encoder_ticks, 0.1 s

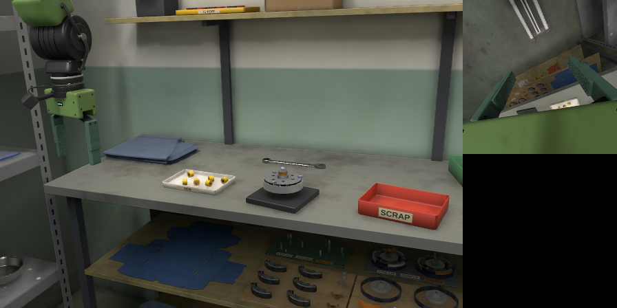R joints -17 26 126 0 28 17, 637 178 231, 0 0 -100, 0 100 0, 104. Torso joints 725. Base. Camera 92 -668 511, 75 59 -30, 61 -79 -4
1853,2343,3478,2049,2371,2243,104,725,0,0,2048

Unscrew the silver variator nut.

1851,2343,3478,2047,2371,2245,104,725,52,14,2033
